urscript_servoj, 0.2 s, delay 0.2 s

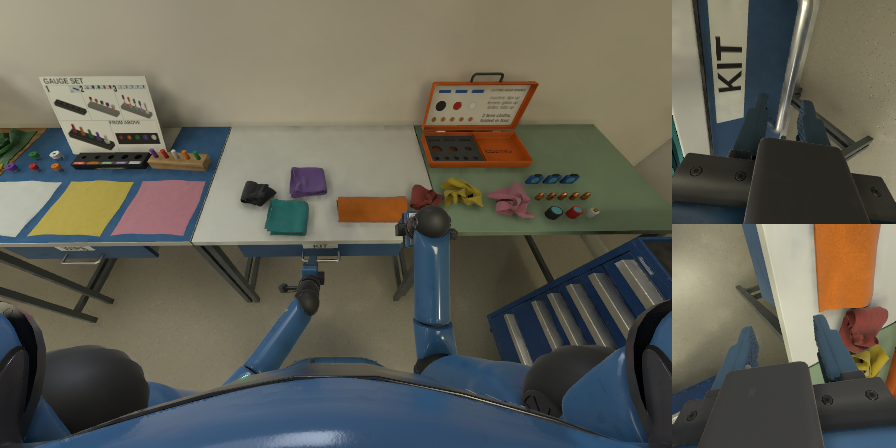R joints -1 2 123 0 -100 -89, 508 -209 910, 43 0 -90, 90 0 43, 59. L joints -29 -10 87 -45 -34 -32, 499 84 715, 82 0 -58, -58 0 -82, 32. Torso joints 655. Base. Head 0 56. Camera 101 0 1569, 56 0 -83, 0 -100 0
servoj([-0.0189, 0.0418, 2.1481, -0.0078, -1.7475, -1.5593]) # right
rq_move(96) # right
servoj([-0.5061, -0.1797, 1.5106, -0.7885, -0.5882, -0.5638]) # left
rq_move(168) # left
set_torso([0.655])
set_base([0.000, 0.000, 0.0000])
set_head([-0.0014, 0.9785])

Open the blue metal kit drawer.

servoj([-0.4690, -0.1101, 1.3908, -0.8156, -0.5277, -0.5429]) # left
rq_move(180) # left
set_base([0.000, 0.000, -0.0001])
set_head([-0.0028, 0.9779])
